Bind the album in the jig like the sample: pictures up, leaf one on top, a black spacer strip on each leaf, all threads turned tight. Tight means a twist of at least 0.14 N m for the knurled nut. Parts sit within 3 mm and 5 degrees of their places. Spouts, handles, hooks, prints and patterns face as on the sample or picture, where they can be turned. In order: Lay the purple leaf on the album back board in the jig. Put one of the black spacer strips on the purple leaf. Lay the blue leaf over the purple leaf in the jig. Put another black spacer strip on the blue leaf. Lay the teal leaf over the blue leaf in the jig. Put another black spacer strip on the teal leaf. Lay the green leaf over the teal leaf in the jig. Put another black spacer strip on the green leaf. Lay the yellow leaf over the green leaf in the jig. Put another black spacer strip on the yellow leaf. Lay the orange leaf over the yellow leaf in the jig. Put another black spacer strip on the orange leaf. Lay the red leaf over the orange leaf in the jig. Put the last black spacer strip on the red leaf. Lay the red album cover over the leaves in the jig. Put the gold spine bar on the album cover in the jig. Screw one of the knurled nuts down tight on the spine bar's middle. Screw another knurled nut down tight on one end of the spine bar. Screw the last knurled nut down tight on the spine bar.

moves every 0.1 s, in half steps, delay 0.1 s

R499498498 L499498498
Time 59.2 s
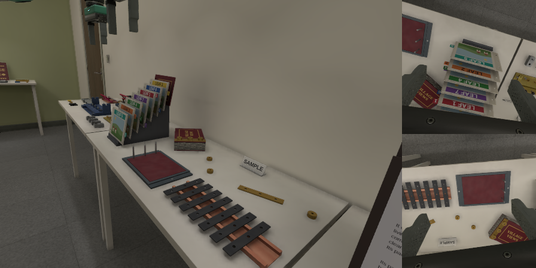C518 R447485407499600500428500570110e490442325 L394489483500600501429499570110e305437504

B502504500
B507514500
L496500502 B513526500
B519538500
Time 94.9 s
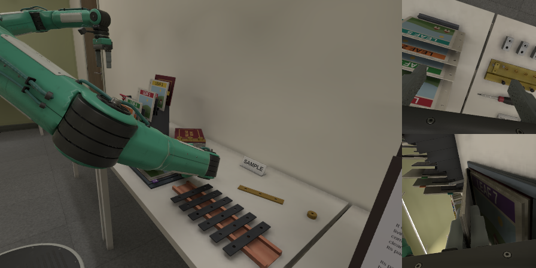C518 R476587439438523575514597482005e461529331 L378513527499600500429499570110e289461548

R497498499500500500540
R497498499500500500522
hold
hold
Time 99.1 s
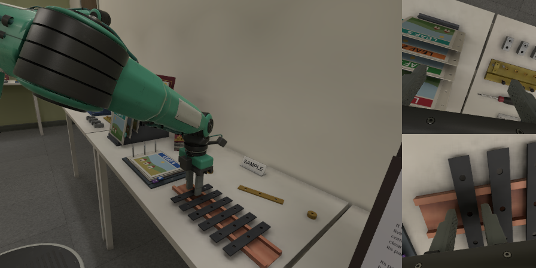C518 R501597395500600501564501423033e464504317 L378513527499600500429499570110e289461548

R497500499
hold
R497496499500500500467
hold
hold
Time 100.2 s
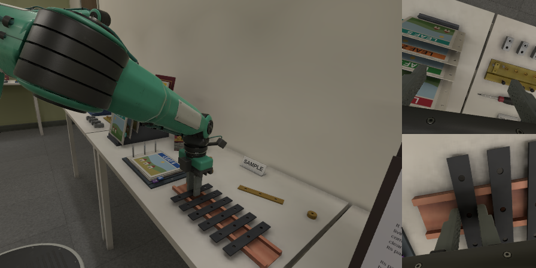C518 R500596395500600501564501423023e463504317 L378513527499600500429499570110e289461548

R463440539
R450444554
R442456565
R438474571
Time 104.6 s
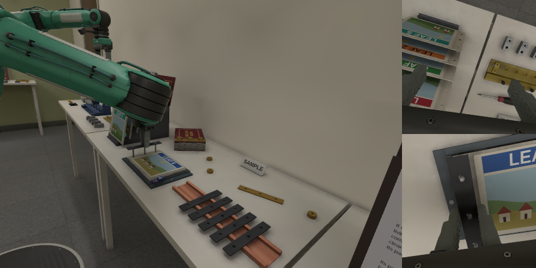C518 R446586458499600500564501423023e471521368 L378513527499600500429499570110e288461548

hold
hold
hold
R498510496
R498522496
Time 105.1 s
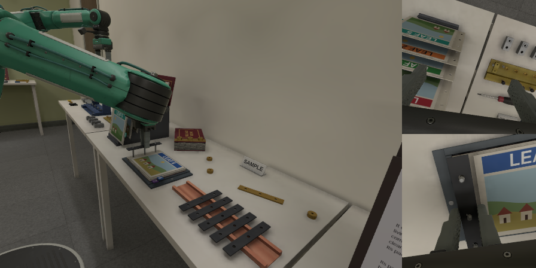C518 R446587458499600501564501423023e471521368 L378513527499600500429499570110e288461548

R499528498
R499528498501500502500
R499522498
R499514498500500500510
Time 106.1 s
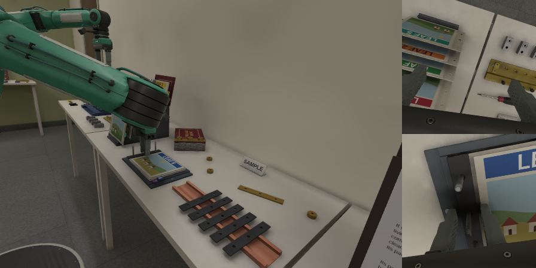C518 R446594458498600501564501423031e469524368 L378513527499600500429499570110e288461548

R499476498
R500450500502500499500
R498426501504496500500e512466497
R494416505510492502500e514462491
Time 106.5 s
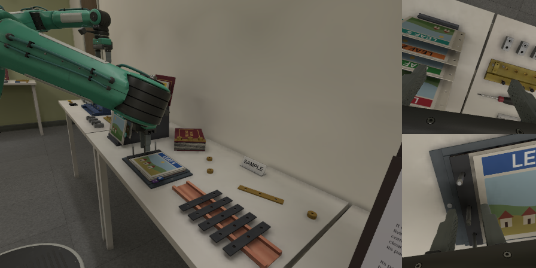C518 R446588458499600501564502423031e470522368 L378513527499600500429499570110e288461548

R486440513522482505500
R483476519536470510500
R479494521541466512500
R479496521543466511500
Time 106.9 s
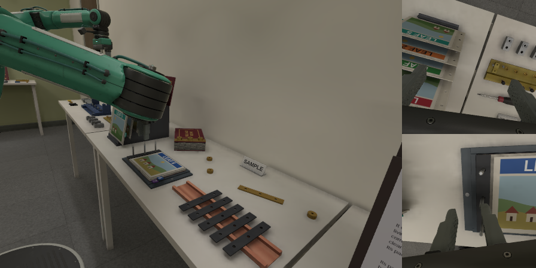C518 R443577461492598520575519437031e472518362 L378513527499600500429499570110e288461548

R477494522543466511500
R478492524543468511500
R475492523543468511500
R474492521544468510500
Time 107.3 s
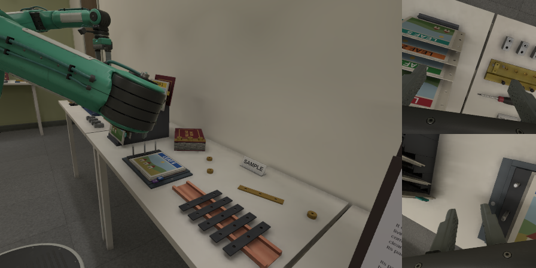C518 R439576467476585546585542467031e470521351 L378513527499600500429499570110e288461548

R474492521547468506500
R474490521547470506497
R474488521548474504500
R476488520550476503497
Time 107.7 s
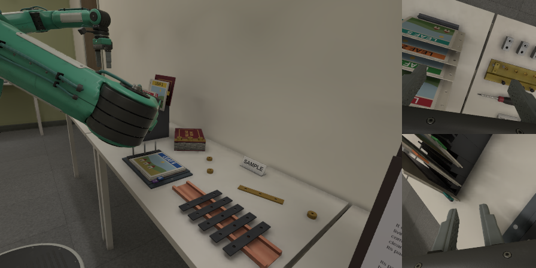C518 R434574471459564565586552504028e467525344 L378513527499600500429499570110e289461548

R474486521552476502500
R474486521552478502496
R474486521553482499500
R474486519553484499497
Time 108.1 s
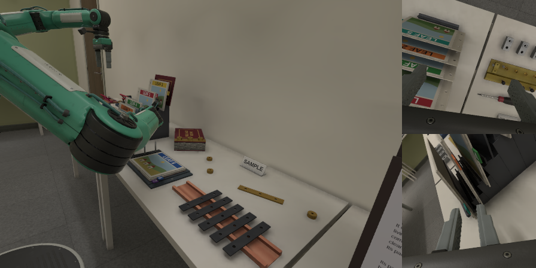C518 R429571476446536576581546536021e460537341 L378513527499600500429499570110e289461548

R474486519553484499500
R477486517552486498500
R481488511541490498500
R486492507529494500500
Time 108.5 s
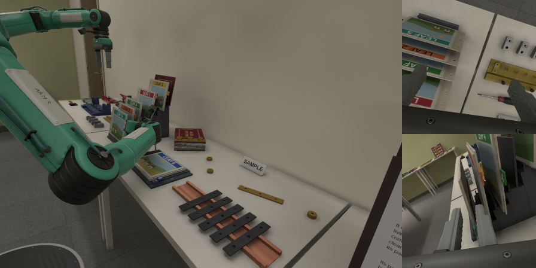C518 R424569480438506578577527558018e447556344 L378513527499600500429499570110e289461548

hold
R496498500504498500500
hold
hold
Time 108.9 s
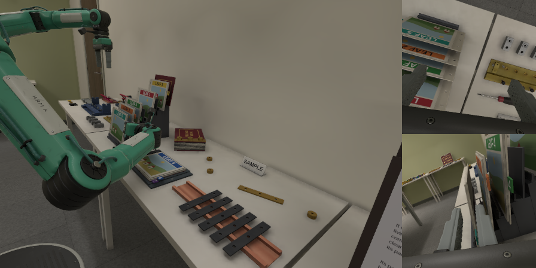C518 R423568481436499577575521562018e442562346 L378513527499600500429499570110e289461548

R485496516
R471496533
R460496547
R454498553
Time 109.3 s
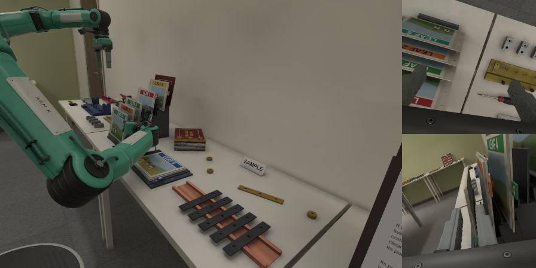C518 R418568487436499577575521562018e441563352 L378513527499600500429499570110e289461548

R453498555
R457498549
R471496533
R485500516
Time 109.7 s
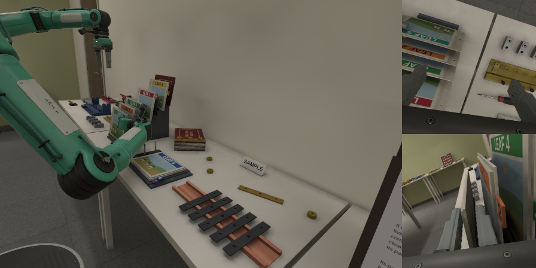C518 R410568497436499577575521562018e439566360 L378513527499600500429499570110e289461548

R494498505
hold
hold
R498498496502500499482
hold
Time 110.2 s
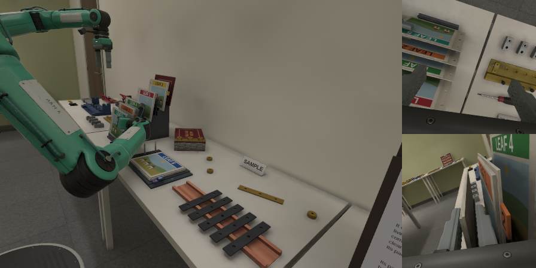C518 R409568499436499577575521562018e439566363 L378513527499600500429499570110e289461548

R499498498
hold
hold
hold
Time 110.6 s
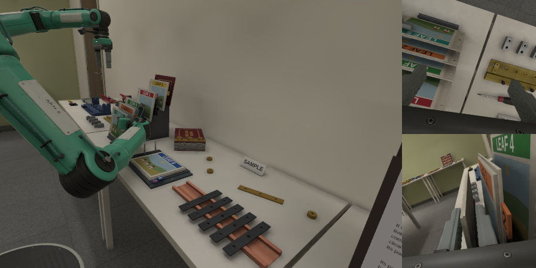C518 R409568499436499577575521562010e439566363 L378513527499600500429499570110e289461548

hold
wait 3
R506490490
R516478482
R529464468
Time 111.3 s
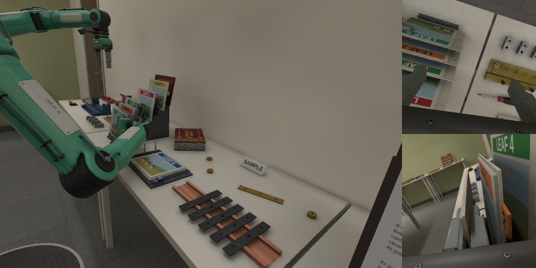C518 R409567498436499577575521562005e439566362 L378513527499600500429499570110e289461548

R544452457
R553442448
R559438441
R562448433
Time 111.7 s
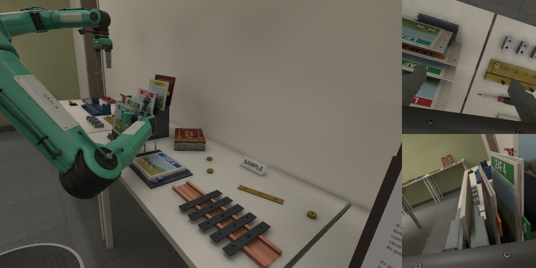C518 R418558490436499577575521562005e445560354 L378513527499600500429499570110e289461548

R565462427
R565478423
R565492418500500500500
R565498417
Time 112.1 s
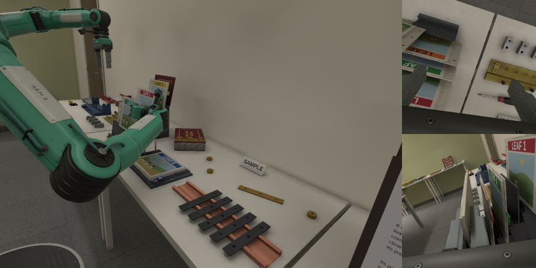C518 R433549474436499577575521562005e449553340 L378513527499600500429499570110e289461548

R564500419
R563504426494500507500e505466454
R559506437488500512500
R547508463483502519500
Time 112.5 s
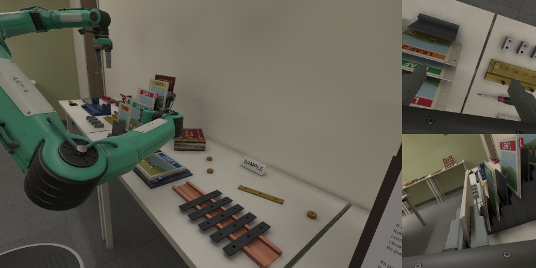C518 R447549457437499577575523562005e449546327 L378513527499600500429499570110e289461548

R534512484478502524500
R528512494474502525500
R526512494474502525500
R525514493475502527500
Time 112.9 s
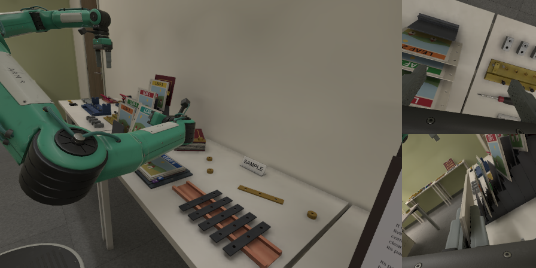C518 R456552452437501578570545556005e451541325 L378513527499600500429499570110e289461548

R527516492475502527500
R526518490477502526500
R525520488476502524500
R525520488474502525500
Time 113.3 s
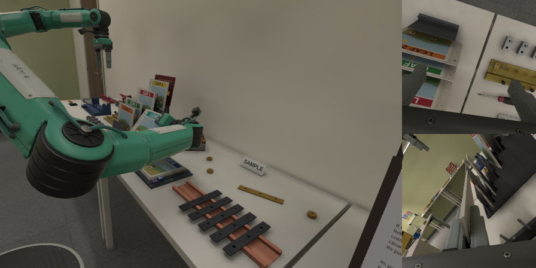C518 R463556450438502578559568545005e453539325 L378513527499600500429499570110e289461548

R524522486475502527500
R523524487475504527500
R520526486474502525500
R518528483474502525500
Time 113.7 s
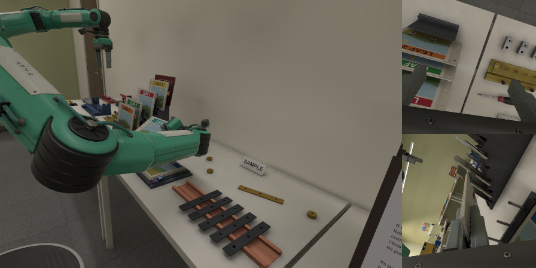C518 R469561447438505578544585529005e455537326 L378513527499600500429499570110e289461548

R517528481477502526500
R517530479477502526500
R515534480474502525500
R512538479474502525500
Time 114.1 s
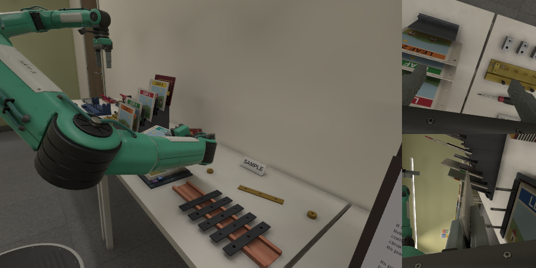C518 R473568443438507578525596512005e456536327 L378513527499600500429499570110e289461548

R512536479476502524500
R508530483483502519500
R503520488488500512500
hold
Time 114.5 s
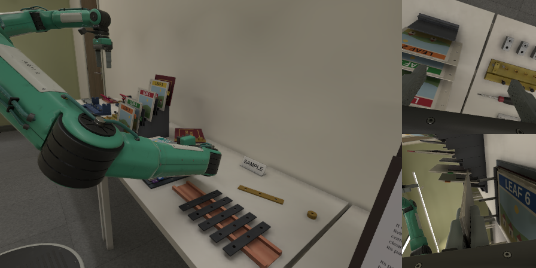C518 R476576439437509577508600495005e456536328 L378513527499600500429499570110e289461548

R499500498498500501500
hold
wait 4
R496496500
hold
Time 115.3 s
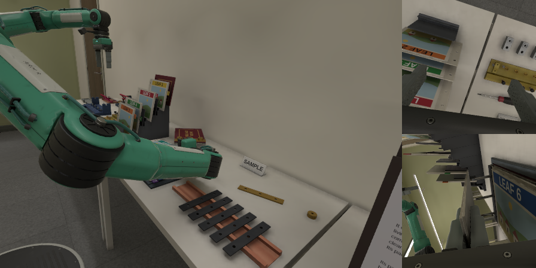C518 R476577438437509577505600492005e456537329 L378513527499600500429499570110e289461548

hold
hold
R500504500
R501510502
R498514501
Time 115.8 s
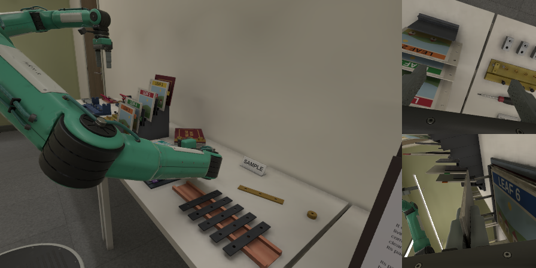C518 R477578439437509577505600492005e456537329 L378513527499600500429499570110e289461548

R497514499
R497516499
R497516499
hold
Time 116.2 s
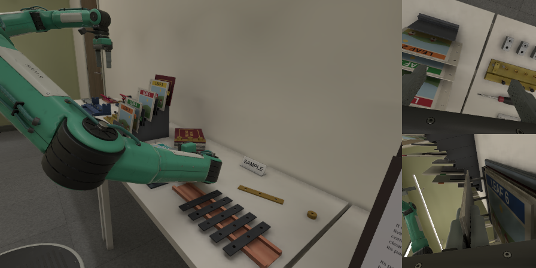C518 R477582439437509577505600492005e456539331 L378513527499600500429499570110e289461548

hold
R498498501
hold
hold
R497500499496500497500
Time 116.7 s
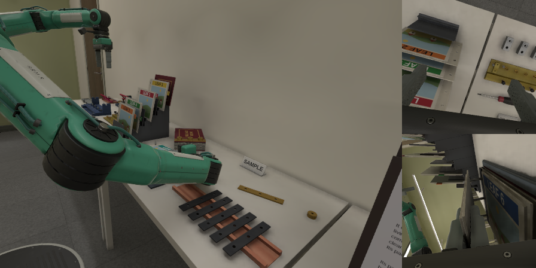C518 R477583439437509577505600492005e456539331 L378513527499600500429499570110e289461548

R496504500495500494500
R496508500494500492500
R496508502492500493500
R496508502493500494500
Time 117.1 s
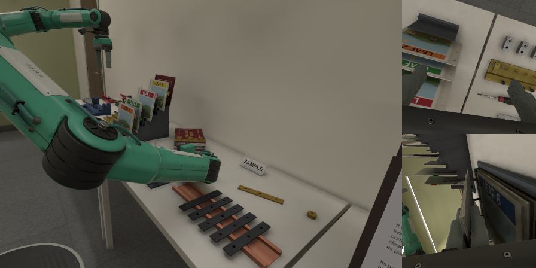C518 R476585439437515577510599488005e456538331 L378513527499600500429499570110e289461548

R496506502493500494500
hold
R497498499
hold
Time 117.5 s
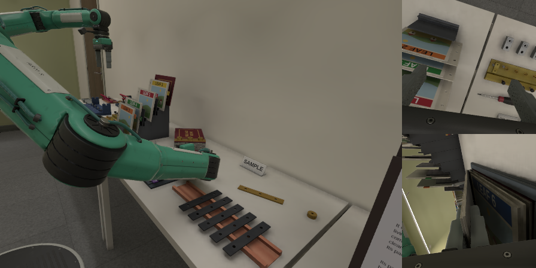C518 R476586439438520576513598484005e457537330 L378513527499600500429499570110e289461548

hold
hold
R497498499500500500538
hold
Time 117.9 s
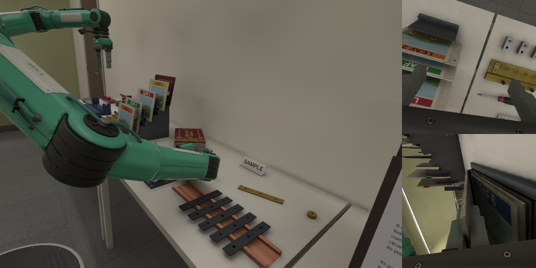C518 R476586439438520576513598484006e457537330 L378513527499600500429499570110e289461548

hold
hold
hold
hold
R509498487
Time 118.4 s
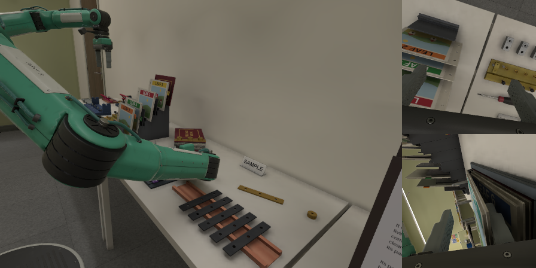C518 R476586439438520576512598484043e457537330 L378513527499600500429499570110e289461548

R521498470
R531498459
R535496453
R535492453
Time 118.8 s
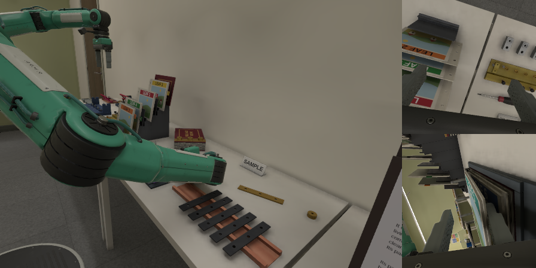C518 R482586432438520576512598484043e457536329 L378513527499600500429499570110e289461548

R533488453497500499500
R531486452487500491500
R527488454476500478497
R523498454467500471500
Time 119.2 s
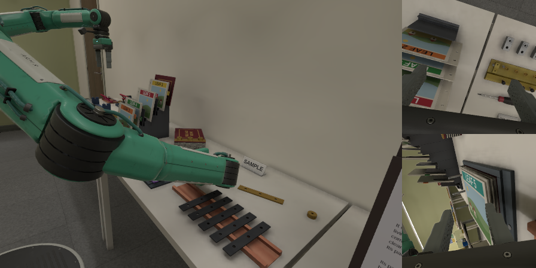C518 R489584422439528574517596478041e458532326 L378513527499600500429499570110e289461548

R520508453461500470500
R520512453461500468500
R523512454462500467497
R522512452461500468500
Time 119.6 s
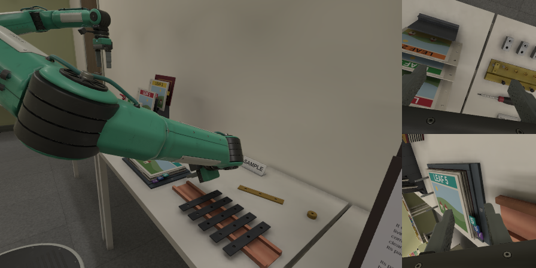C518 R494586412450560562538580453037e459520318 L378513527499600500429499570110e289461548

R522510452461500468500
R522508452461498468500
R523508450461498468500
R523508450461500470500
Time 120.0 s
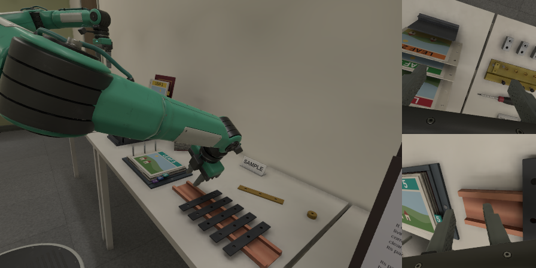C518 R500590400470588537556547432037e460509313 L378513527499600500429499570110e289461548

R523506450461500468496
R524506451461500468500
R523504454464500471500
R517500466472500478500
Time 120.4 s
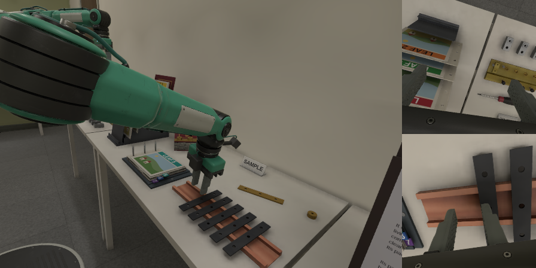C518 R505591391490599513563516424033e460506312 L378513527499600500429499570110e289461548

R510500475482500484500
R505500487489500492500
hold
hold
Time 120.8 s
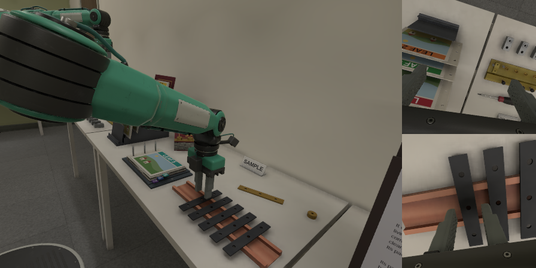C518 R508592387500600501563501423033e460506312 L378513527499600500429499570110e289461548

hold
R496510502
R496524502502498499500
R496524500e504508509
R497516499e503504507
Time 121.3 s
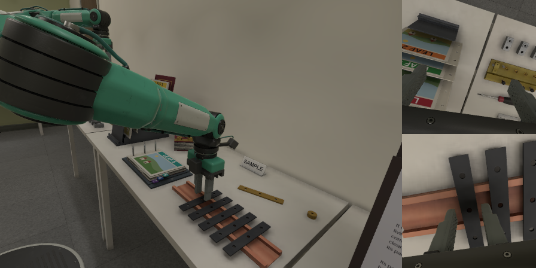C518 R508595387500600501564501423033e460507312 L378513527499600500429499570110e289461548

R498506501e503504507
hold
hold
R497498499500500500467
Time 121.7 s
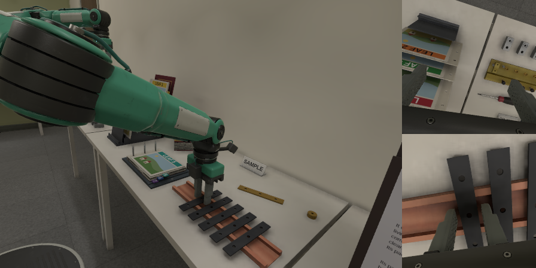C518 R508597387500600501564501423033e460507313 L378513527499600500429499570110e289461548

hold
hold
hold
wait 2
R495480503
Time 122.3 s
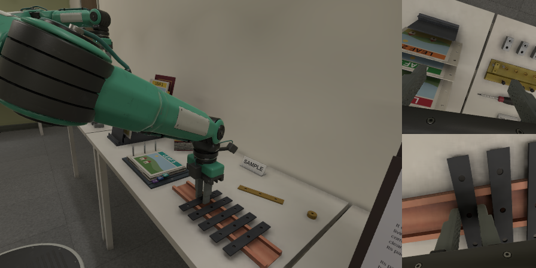C518 R508597387500600501564501423023e460507313 L378513527499600500429499570110e289461548

R489460510
R473440528
R458432546
R444442564
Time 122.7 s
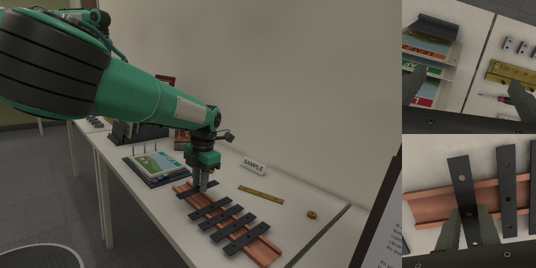C518 R504588391500600501564501423023e460505312 L378513527499600500429499570110e289461548

R435462577
R429482584
R427494585
R426498583
